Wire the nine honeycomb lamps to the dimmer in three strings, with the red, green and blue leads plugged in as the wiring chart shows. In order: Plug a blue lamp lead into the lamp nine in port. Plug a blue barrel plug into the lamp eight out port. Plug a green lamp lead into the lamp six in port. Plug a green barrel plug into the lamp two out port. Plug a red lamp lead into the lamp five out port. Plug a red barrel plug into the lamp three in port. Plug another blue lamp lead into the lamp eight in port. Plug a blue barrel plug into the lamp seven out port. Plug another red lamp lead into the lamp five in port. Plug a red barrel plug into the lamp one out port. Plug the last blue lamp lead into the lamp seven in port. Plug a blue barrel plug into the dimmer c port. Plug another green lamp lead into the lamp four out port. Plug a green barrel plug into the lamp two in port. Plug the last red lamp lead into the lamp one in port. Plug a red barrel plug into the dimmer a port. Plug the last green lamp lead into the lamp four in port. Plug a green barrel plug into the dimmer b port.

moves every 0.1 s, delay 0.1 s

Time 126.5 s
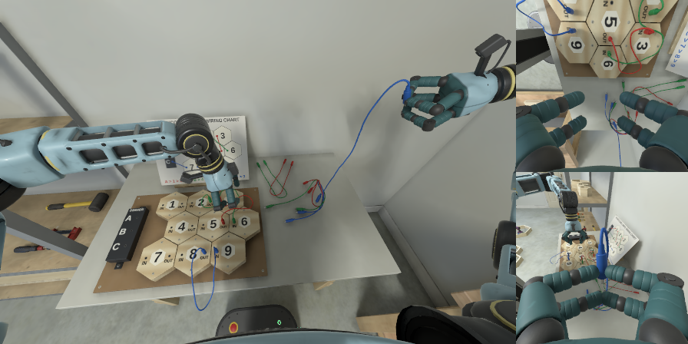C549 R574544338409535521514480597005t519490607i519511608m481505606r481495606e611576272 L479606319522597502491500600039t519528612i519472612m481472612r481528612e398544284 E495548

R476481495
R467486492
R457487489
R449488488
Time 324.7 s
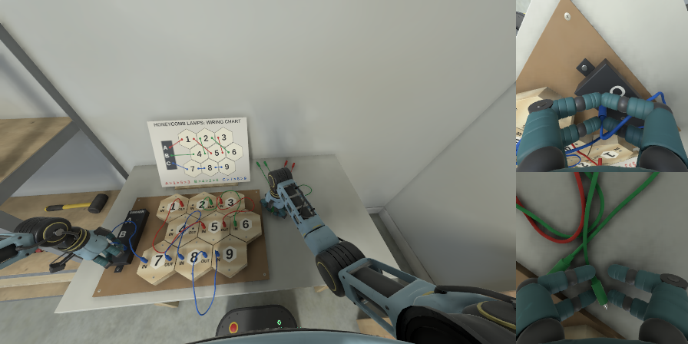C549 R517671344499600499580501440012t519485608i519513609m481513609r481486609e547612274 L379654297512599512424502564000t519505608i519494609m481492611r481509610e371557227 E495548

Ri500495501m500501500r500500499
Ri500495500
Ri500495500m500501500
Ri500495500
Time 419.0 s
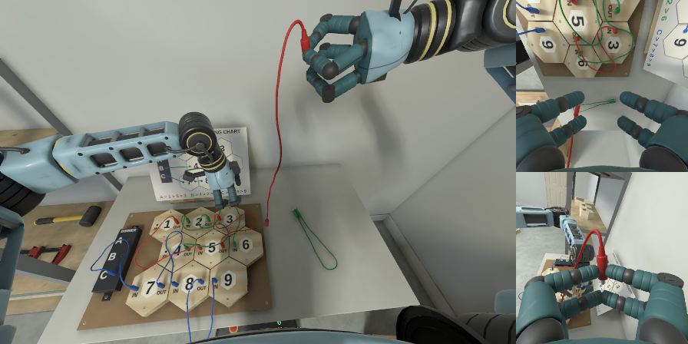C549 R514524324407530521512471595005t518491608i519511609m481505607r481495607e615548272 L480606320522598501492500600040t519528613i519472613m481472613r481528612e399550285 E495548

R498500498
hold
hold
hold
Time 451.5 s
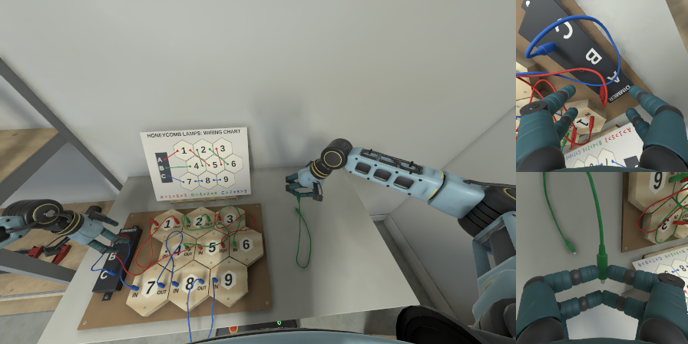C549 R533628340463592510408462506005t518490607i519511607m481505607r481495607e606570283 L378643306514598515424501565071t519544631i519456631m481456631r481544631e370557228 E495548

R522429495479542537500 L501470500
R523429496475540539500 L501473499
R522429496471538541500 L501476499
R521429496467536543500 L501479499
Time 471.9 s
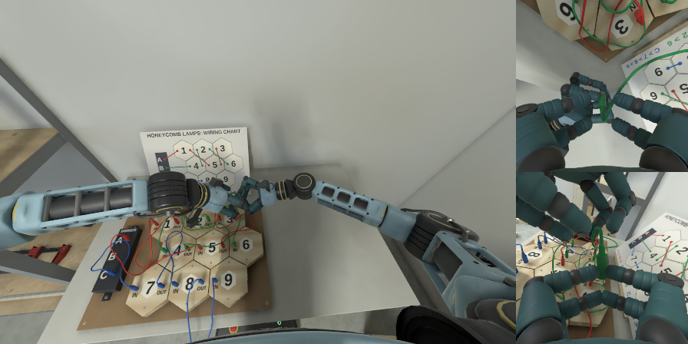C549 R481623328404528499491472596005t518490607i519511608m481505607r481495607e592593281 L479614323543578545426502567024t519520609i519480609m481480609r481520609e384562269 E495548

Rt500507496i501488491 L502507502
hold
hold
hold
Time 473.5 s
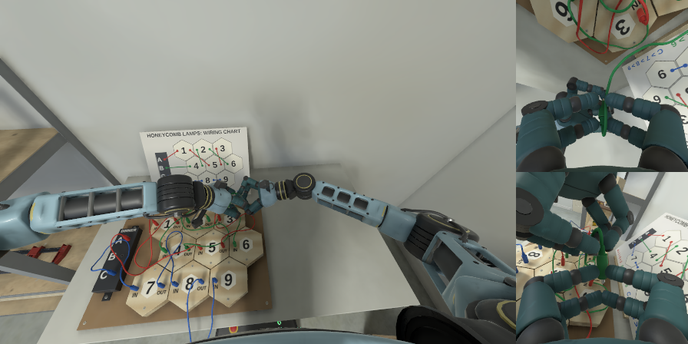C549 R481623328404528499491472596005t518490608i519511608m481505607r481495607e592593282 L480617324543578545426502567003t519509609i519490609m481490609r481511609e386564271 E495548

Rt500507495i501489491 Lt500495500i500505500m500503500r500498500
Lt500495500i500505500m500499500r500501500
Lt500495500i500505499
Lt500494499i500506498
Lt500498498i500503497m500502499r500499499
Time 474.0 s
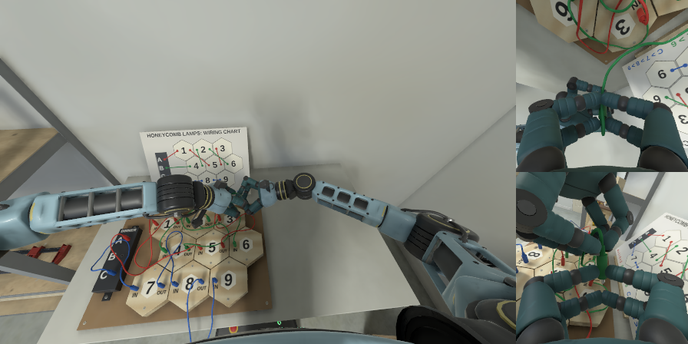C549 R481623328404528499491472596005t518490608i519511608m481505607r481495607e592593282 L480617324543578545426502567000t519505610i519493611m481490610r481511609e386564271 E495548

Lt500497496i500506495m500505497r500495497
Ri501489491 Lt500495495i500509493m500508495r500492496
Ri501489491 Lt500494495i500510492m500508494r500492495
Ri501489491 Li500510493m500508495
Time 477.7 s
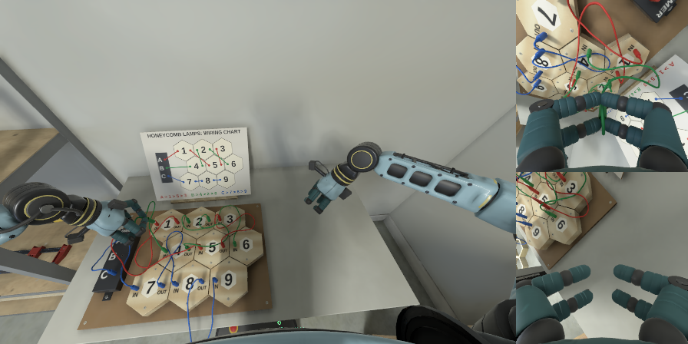C549 R548625324469595497567524570025t518480609i519521609m481520609r481481609e617561270 L409621303531593522444498583000t519505609i519494610m481492609r481509609e371554218 E495548

R551503496498531471500 L431530476493507507500
R530502498499518482500 L437540479493508507500
R514501499500509491500 L446548481492509508500
R505500499500503496500 L462547486493508507500
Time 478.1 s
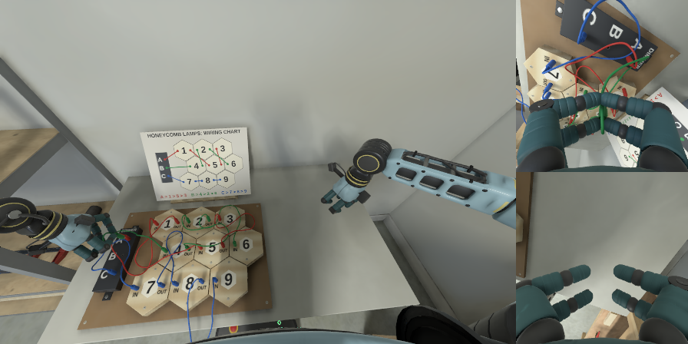C549 R564626323497600498590503544025t518480609i519521609m481520609r481481609e618560269 L389630297526595515451500587000t519505609i519494610m481492609r481509609e371554216 E495548

L477539491495506506500
L490524495
R501500499 L497512497
hold
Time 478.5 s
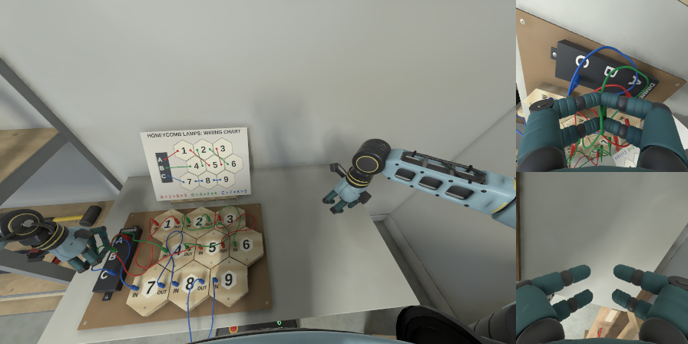C549 R565626323501600498591500542025t518480609i519521609m481520609r481481609e618560269 L379644293522597506457503590000t519505609i519494610m481492609r481509609e370555221 E495548

L500501499
hold
hold
hold
hold
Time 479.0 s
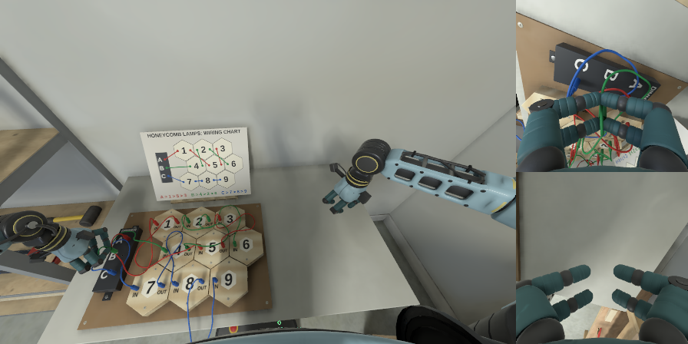C549 R565626323501600498591500542025t518480609i519521609m481520609r481481609e618560269 L378645293520598506458503591000t519505609i519494610m481492609r481509609e370555221 E495548

L500504500497500503500
L500510500495500505500
L500514500495500504500
L501514500
L501511499
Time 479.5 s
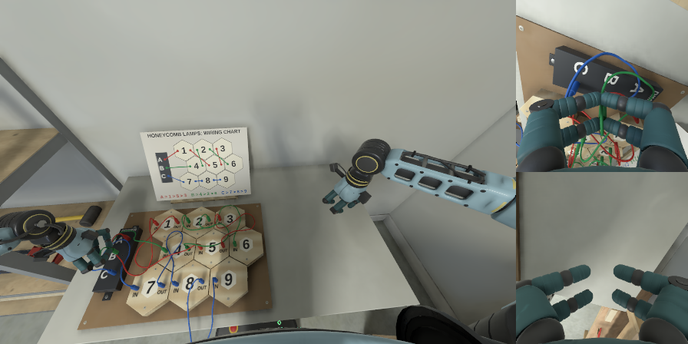C549 R565626323501600498591500542025t518480609i519521609m481520609r481481609e618560269 L378647293517599502458505590000t519505609i519494610m481492609r481509609e370556225 E495548

L500507499
L500504499
hold
hold
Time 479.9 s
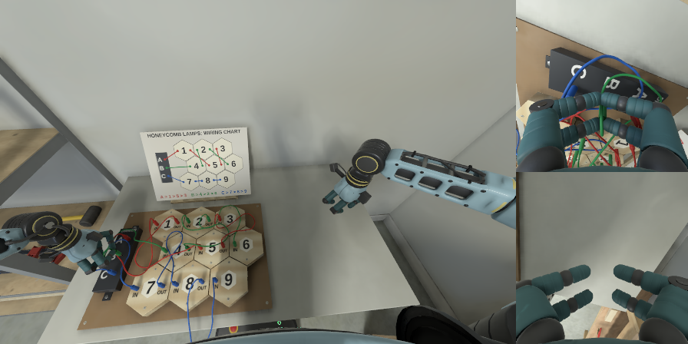C549 R565626323501600498591500542025t518480609i519521609m481520609r481481609e618560269 L378651293516599501458506590000t519505609i519494610m481492609r481509609e370557227 E495548

hold
hold
L500500499
L500502498499500500500
L500504498
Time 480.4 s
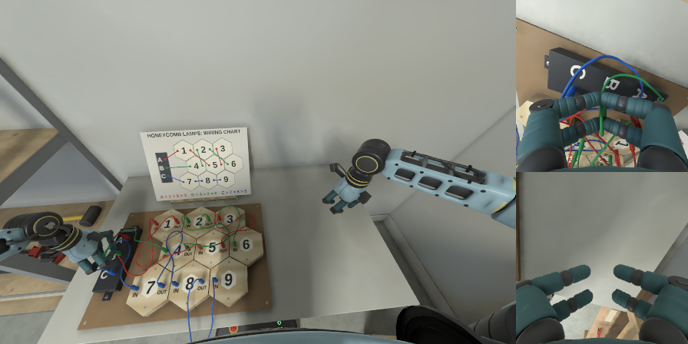C549 R565626323501600498591500542025t518480609i519521609m481520609r481481609e618560269 L378651293516599501458506590000t519505609i519494610m481492609r481509609e370557227 E495548

L500505499
L500506500
L500508499
L501510499
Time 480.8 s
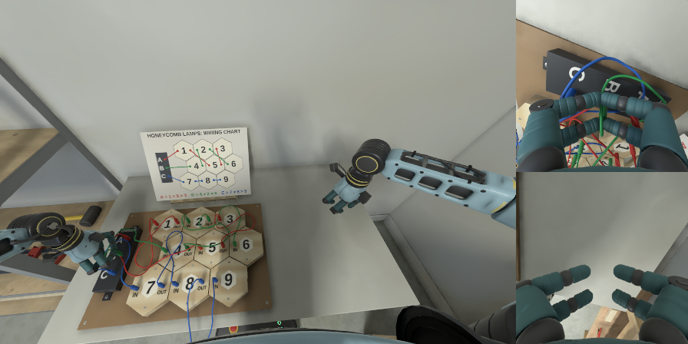C549 R565626323501600498591500542025t518480609i519521609m481520609r481481609e617560269 L378653293516599500458507590000t519505609i519494610m481492609r481509608e370558228 E495548

L501512498
L500513499
L500513498
hold
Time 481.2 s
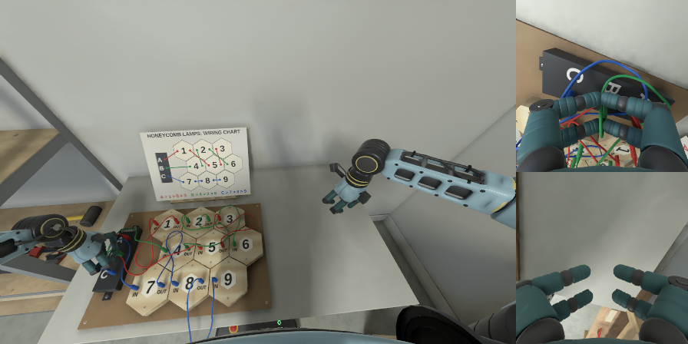C549 R565627323500600498591500542025t518480609i519521609m481520609r481481609e617560269 L377655294517599501457506590000t519505609i519494610m481493606r481509606e369558230 E495548

L499506498r500494499
L499501498
hold
L499501498
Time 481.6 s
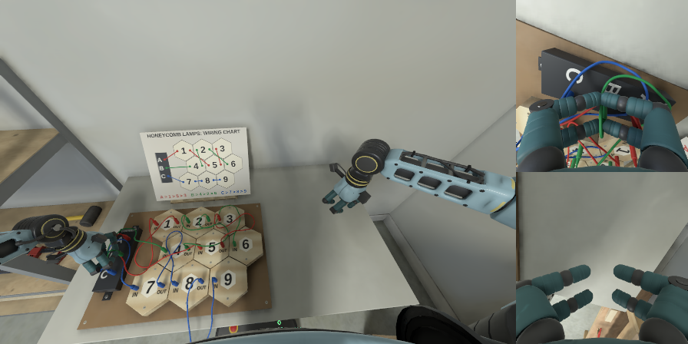C549 R565627323501600498591500542025t518480609i519521609m481520609r481481609e617560269 L378655293517599501457507590000t519505609i519494610m481492607r481509606e369558229 E495548

hold
hold
hold
L500499498
L500496498
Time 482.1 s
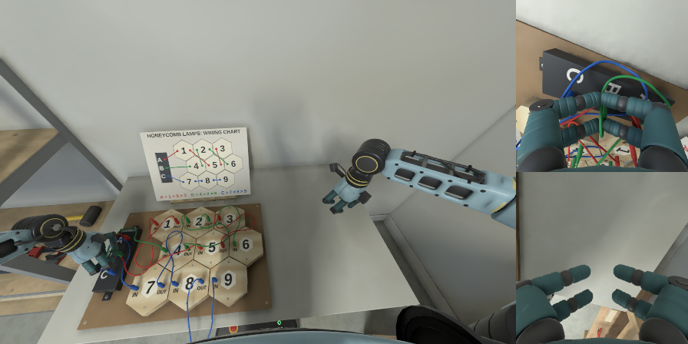C549 R565626323501600498591500542025t518480609i519521609m481520609r481481609e617560269 L378655293517599500458507590000t519505609i519494610m481492608r481509607e369558229 E495548

Lr500493497
L500497499
hold
hold
hold
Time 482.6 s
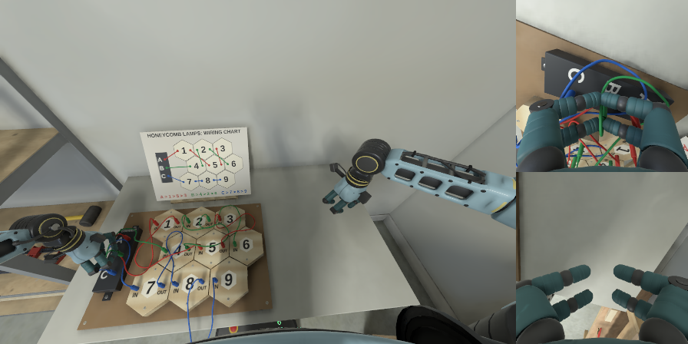C549 R565626323501600498591500542025t518480609i519521609m481520609r481481609e618560269 L378654293516599500458507590000t519505609i519494610m481492609r481509609e370558228 E495548

L501500499t500497500i500507497m500505499r500495499
Lt500511512i500492511m500492512r500508512
Lt500530520i500472519m500475519r500525520
L500501499t500535517i500466517m500469518r500530518
L500500500i500471510m500475510r500527511
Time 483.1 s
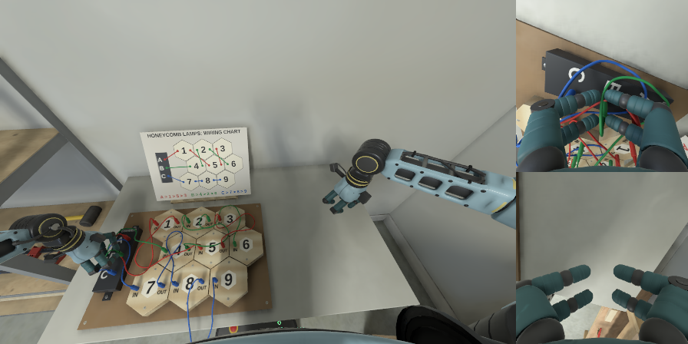C549 R565626323501600498591500542025t518480609i519521609m481520609r481481609e617560269 L378654293516599500458507590015t519517622i519486621m481484620r481516620e370558228 E495548

L500497500t500513502i500481504m500483504r500524505
L500493500m500491502r500520502
L500487500i500494500r500517500
L500479500i500496500r500513499
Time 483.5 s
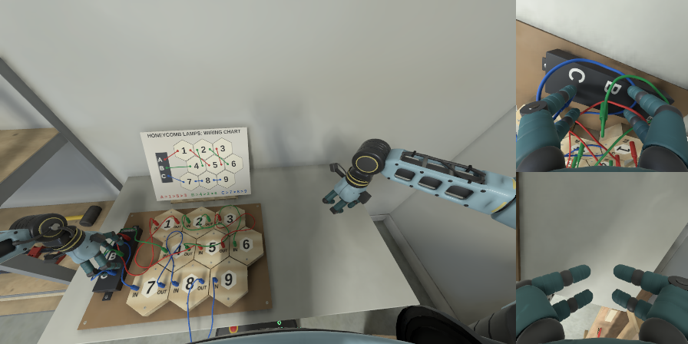C549 R565626323501600498591500542025t518480609i519521609m481520609r481481609e618560269 L378653293516599500458507590071t519543631i519456631m481457631r481544632e370557228 E495548

L500472500
L500466500
L500464499i500499500r500506498
L500464499i500501500r500504499
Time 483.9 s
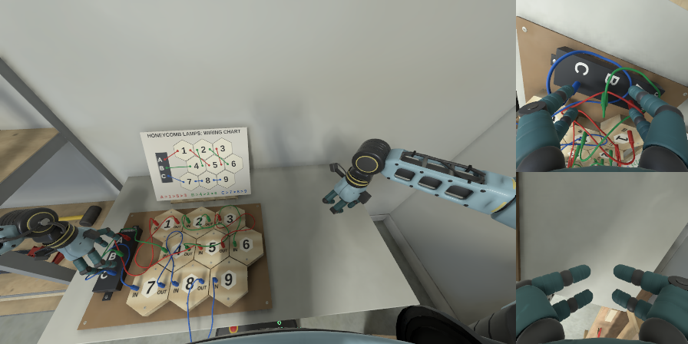C549 R565626323501600498591500542025t518480609i519521609m481520609r481481609e618560269 L378644293516599500458507590073t519543631i519454631m481456631r481549632e370556223 E495548

L499465501r500506498
L499467501i500502500r500507498
L500472499r500498499
L501477498r500494500e501501493
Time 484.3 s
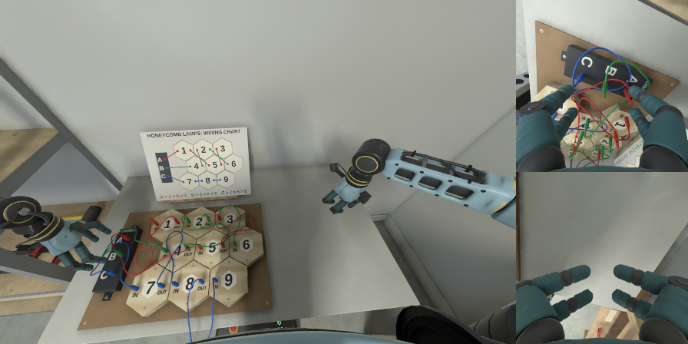C549 R565626323501600498591500542025t518480609i519521609m481520609r481481609e618560269 L378635293516599500458507590073t519543631i519454631m481456631r481551631e370554220 E495548

L500480499r500493500e500501494
L500481499e500501495
L501481499e500500496
L501480499e500500497
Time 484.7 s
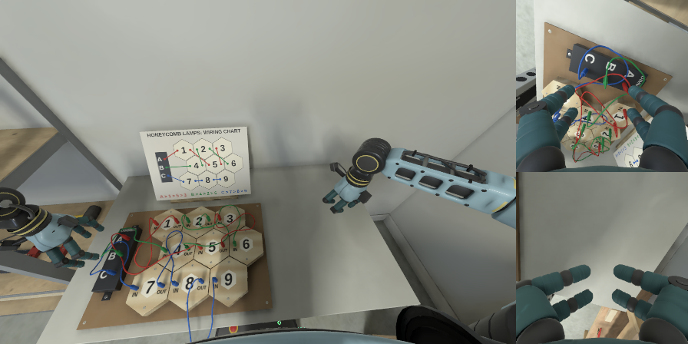C549 R565626323501600498591500542025t518480609i519521609m481520609r481481609e618560269 L378626293516599500458507590072t519543631i519455631m481456631r481545631e371554218 E495548

L502478500500501500500e499499497
L508470501501505499500e499499498
L515462503502509499500
L525458505503511498500
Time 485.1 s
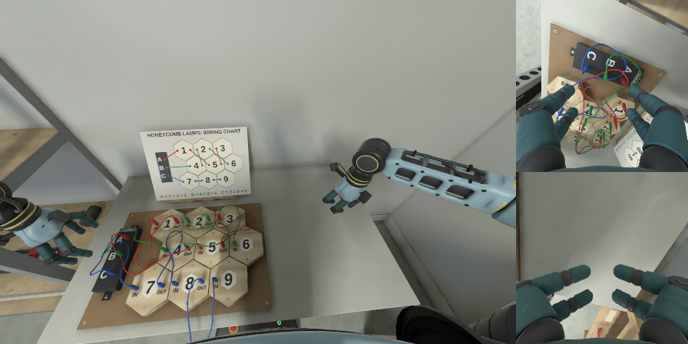C549 R565626323501600498591500542025t518480609i519521609m481520609r481481609e618560269 L379618293517599501460506592072t519543631i519455631m481456631r481544631e371554217 E495548

L533459507502511498500
L540463508502511498500
L544467509502511498500t500498496i500504494m500504493r500496494
L547470509502510498500t500488486i500514483m500515482r500484482
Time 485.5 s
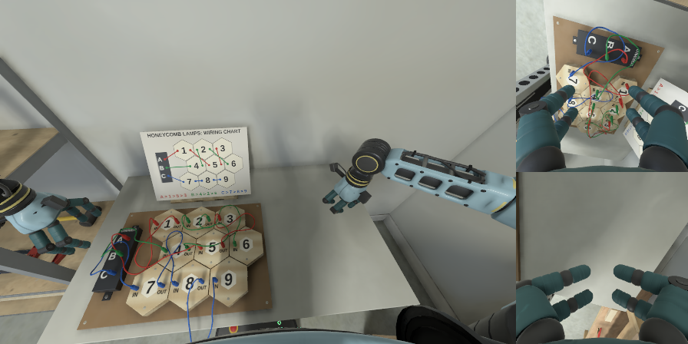C549 R565626323501600498591500542025t518480609i519521609m481520609r481481609e618560269 L388606296518598501471504596072t519543631i519455631m481456631r481544631e371553219 E495548

L548474508502510498500t500485483i500515483m500514483
L550477508502510498500t500495495i500503499m500501500r500499500
L550482507502510498500t500499499i500504498m500503499r500497499
L543487505502509498500t500502500i500499499m500499499r500501499
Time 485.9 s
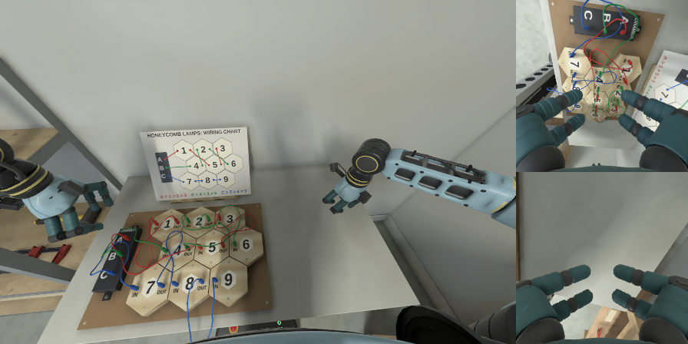C549 R565626323501600498591500542025t518480609i519521609m481520609r481481609e617560269 L406596299520598501484502599048t519531618i519467620m481467620r481533620e370553228 E495548

L532493503502507498500t500497497i500504496m500505495r500495495
L519496501t500495496i500507496m500508495r500492495
Lt500494497i500509496m500509496r500491496
L503499499500501499500t500502499i500498499m500498499r500502499
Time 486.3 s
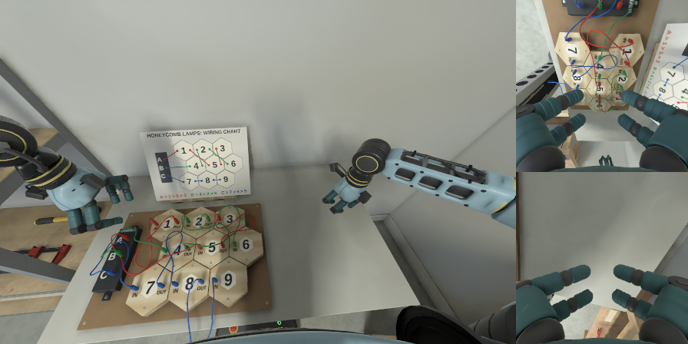C549 R565626323501600498591500542025t518480609i519521609m481520609r481481609e617560269 L416594300521598502491500600039t519528615i519473616m481473615r481526615e370552232 E495548

L500500499t500500498i500500498m500500498r500500498
Lt500501499i500497499m500497499r500503499
L500500499t500497499i500503498m500503498r500497498
Lt500501500i500497500m500498500r500503500
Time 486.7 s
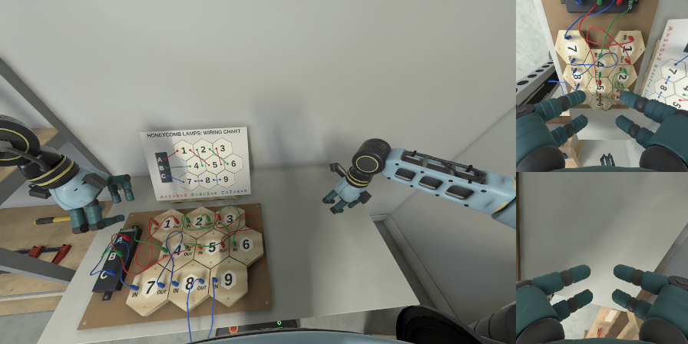C549 R565626323501600498591500542025t518480609i519521609m481520609r481481609e617560269 L417594300522598501492501600039t519528613i519473614m481473613r481526613e370553233 E495548

Lt500499499i500501499m500501499r500499499
L496503499500498500500t500494496i500505495m500504496r500495496
L489509499499494501500t500493496i500507495m500506496r500493496
L478521498497486502500t500499499i500501499m500501499r500499499
L465534498495476503500t500491494i500512492m500513492r500488492
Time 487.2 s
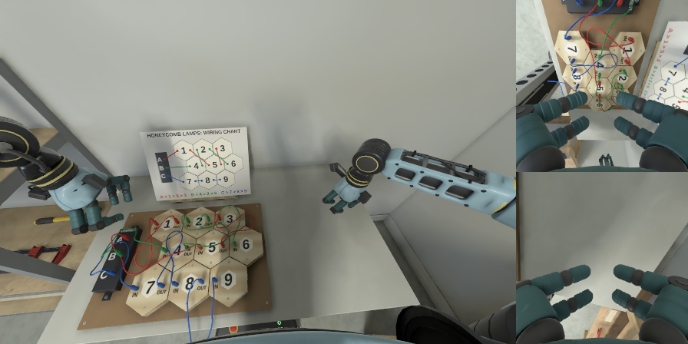C549 R565626323501600498591500542025t518480609i519521609m481520609r481481609e617560269 L415595300522598501490501599029t519522610i519477610m481477610r481522610e370553232 E495548

L455544497494468505500t500496498i500505497m500505497r500495497
L451550497493462506500t500493497i500510495m500509495r500490495
L452553497493459506500t500503502i500496503m500496503r500504503
L454556498494455507500
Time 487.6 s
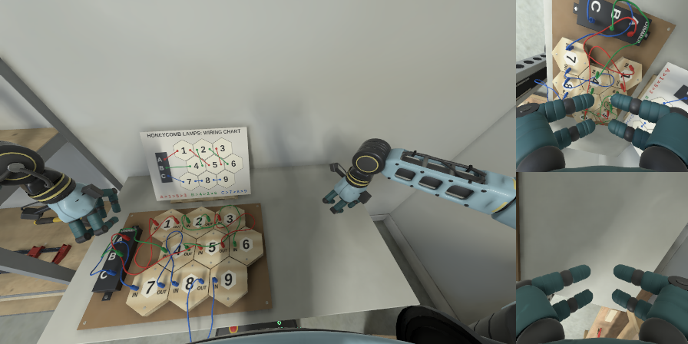C549 R565626323501600498591500542025t518480609i519521609m481520609r481481609e618560269 L400610300517599501453507588014t519516607i519486606m481486605r481514605e370554226 E495548

L459557498495453507500
L464556498495452508500
L471554498496451508500
L478552498497451508500
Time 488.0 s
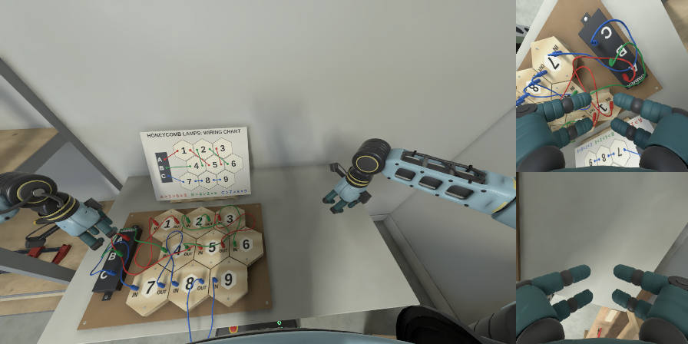C549 R565626323501600498591500542025t518480609i519521609m481520609r481481609e618560269 L387629300509600500414508550024t519520609i519480609m481481609r481519609e370555227 E495548

L486544498498456507500
L493534499499465506500
L498528499500476504500
L500529499
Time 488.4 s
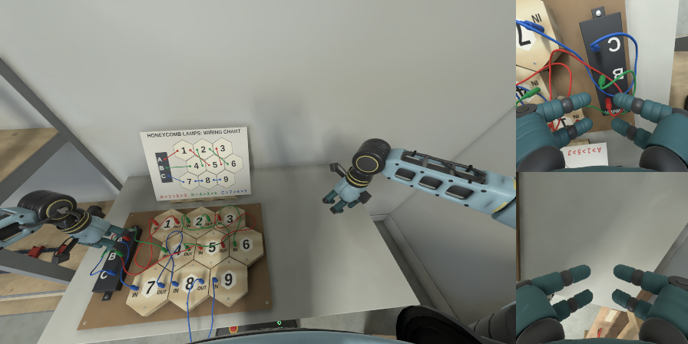C549 R565626323501600498591500542025t518480609i519521609m481520609r481481609e618560269 L382644300501600500400501505024t519520609i519480609m481480609r481520609e370558231 E495548

L500531499e500506514
L500531499e501505515
L500525499t500495500i500505500m500505500r500495500
L500518499
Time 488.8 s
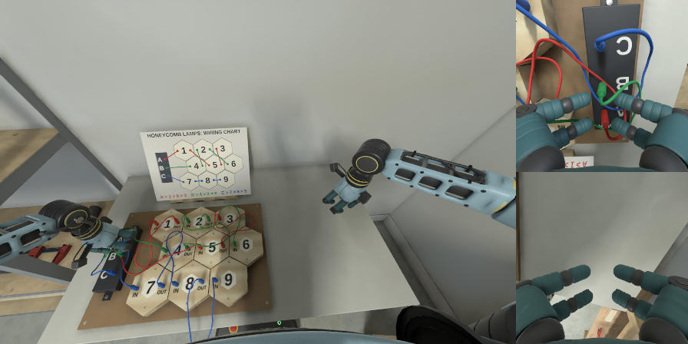C549 R565627323501600498591500542025t518480609i519521609m481520609r481481609e618560269 L381655300500600500400500497024t519520609i519480609m481481609r481519609e370560235 E495548

L501510499t500495500i500505500m500505500r500495500
L500505499t500495500i500505500m500505500r500495500
Lt500495500i500505500m500505500r500495500
Lt500495500i500505500m500505500r500495500
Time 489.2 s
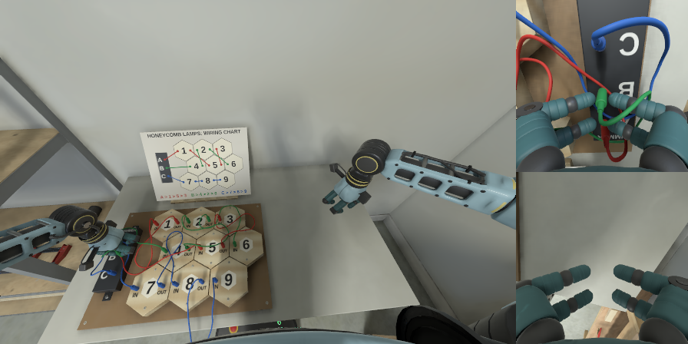C549 R565627323501600498591500542025t518480609i519521609m481520609r481481609e618560269 L381658300500600500400500497011t519513609i519486609m481487609r481513609e370561237 E495548

Lt500501500i500499500m500505500r500495500
Lt500501500m500505500r500495501
Lm500505500r500495500
Lm500505500r500495500
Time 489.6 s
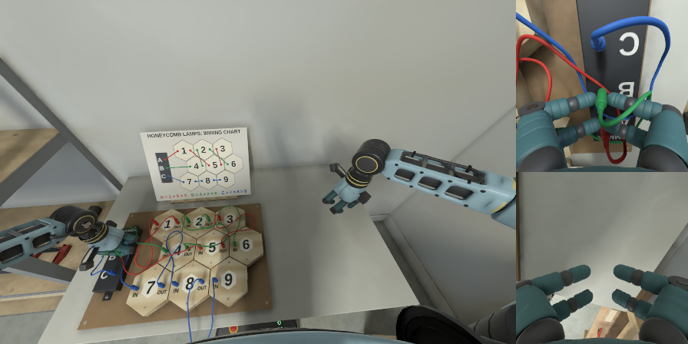C549 R565627323501600498591500542025t518480609i519521609m481520609r481481609e617560269 L381658300500600500400500497011t519513609i519486609m481493609r481507609e370561237 E495548

Lm500505500r500495500
Lm500506499r500494499
Lt500497498i500504498m500505496r500495496
Lt500491494i500513491m500513488r500487488
Lt500487489i500519483m500520478r500480478
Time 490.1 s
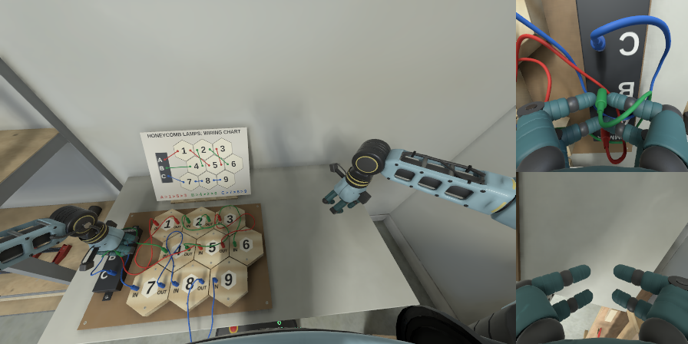C549 R565627323501600498591500542025t518480609i519521609m481520609r481481609e618560269 L381658300500600500400500497008t519512609i519487609m481494611r481506611e371561237 E495548

Lt500486488i500520481m500521476r500479476
Lt500487489m500520478r500479478
Li500519483
hold
hold
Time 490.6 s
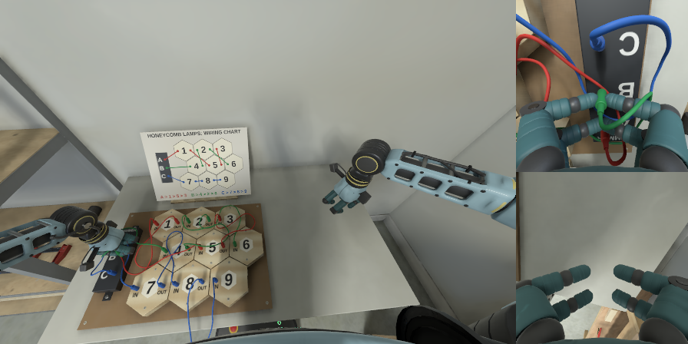C549 R565627323501600498591500542025t518480609i519521609m481520609r481481609e618560269 L381659300500600501400500497005t519510607i519489608m481495609r481505609e371561237 E495548

L501497500
L502497500
hold
hold
L502495499
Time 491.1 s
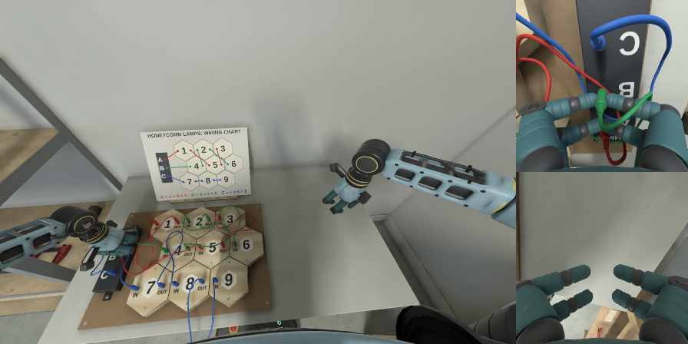C549 R566626323501600498591500542025t518480609i519521609m481520609r481481609e618560269 L382659300500600501400500497005t519510607i519489608m481495609r481505609e371561237 E495548

L502493498
L502491499
L502489499
L502487499
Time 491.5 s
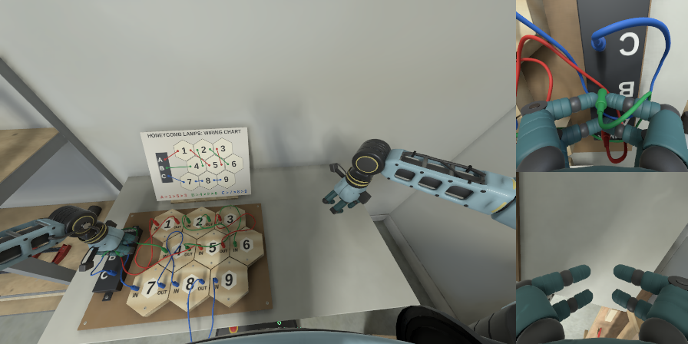C549 R566626322501600498591500542025t518480609i519521609m481520609r481481609e618560268 L382657300500600501400500497005t519510607i519489608m481495609r481505609e371560235 E495548

L501489498
L500490499499500500500
L499491499
L500492499
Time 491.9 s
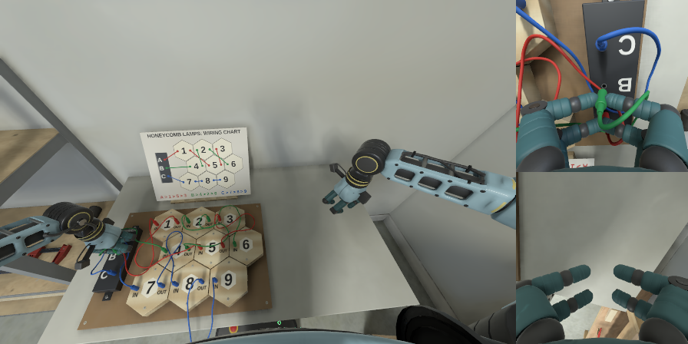C549 R565627323501600498591500542025t518480609i519521609m481520609r481481609e617560269 L382653300500600500400500497005t519510607i519489608m481495609r481505609e370559235 E495548

L500493499
hold
hold
hold
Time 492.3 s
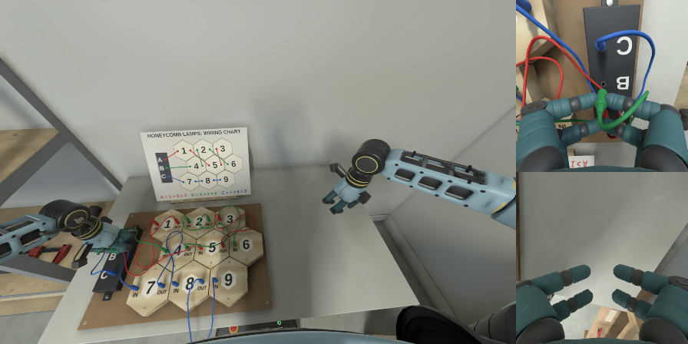C549 R565627323501600498591500542025t518480609i519521609m481520609r481481609e617560269 L382652300500600500400500497005t519510607i519489608m481495609r481505609e370559234 E495548

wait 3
L500500498
hold
hold
L501500499
hold
hold
L500505500503500497500
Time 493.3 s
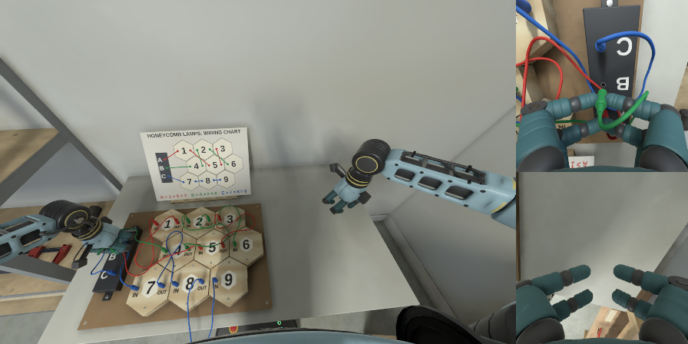C549 R565627323501600498591500542025t518480609i519521609m481520609r481481609e618560269 L382652299500600500400500497005t519510607i519489608m481495609r481505609e370559234 E495548

L499510500505500495500
L499512500505499495500
L500510500
L501507500502500499500
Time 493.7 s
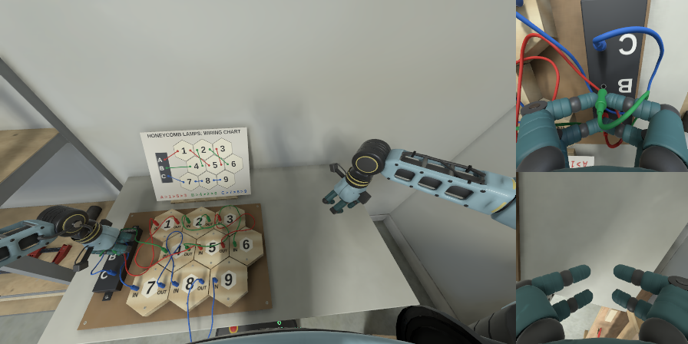C549 R565627323501600498591500542025t518480609i519521609m481520609r481481609e618560269 L381655300505600504400505497005t519510607i519489608m481495609r481505609e370559233 E495548

L502504500
L503502502
L505501503
L506500505
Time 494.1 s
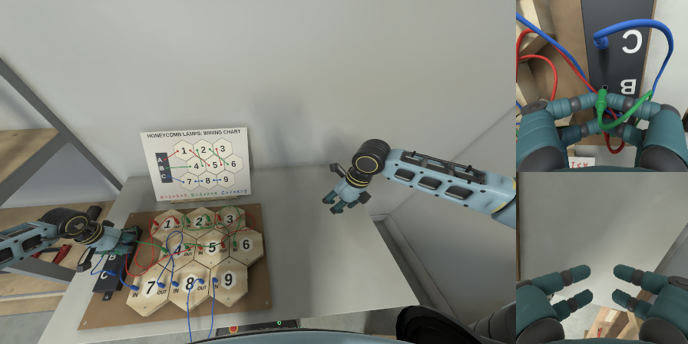C549 R565627323501600498591500542025t518480609i519521609m481520609r481481609e617560269 L382657300505600505400505497005t519510607i519489608m481495609r481505609e370560234 E495548

L506499505
hold
L502498502
L499498498
